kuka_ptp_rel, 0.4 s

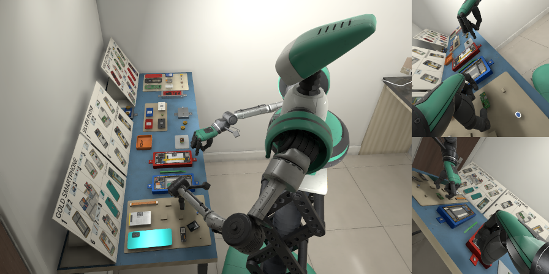R joints -3 45 -26 115 53 -26 -18, 417 -103 924, 31 31 -90, 65 62 44, 0, tips 21 44 80, 17 47 124, 6 44 74, -10 40 66, -22 39 59. L joints 30 54 -55 102 77 -47 -38, 407 150 877, 0 0 -100, -38 93 0, 30, tips 16 -16 107, 16 -78 108, 7 -43 74, -10 -40 66, -21 -39 59. Torso joints 384. Base. Camera 88 1031 1941, 19 -76 -62, -97 -26 2

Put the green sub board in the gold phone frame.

L: PTP_REL {A1 0.37, A2 -0.13, A3 -0.68, A4 -0.56, A5 0.23, A6 0.45, A7 -0.30}
L: GRIP(30.2)
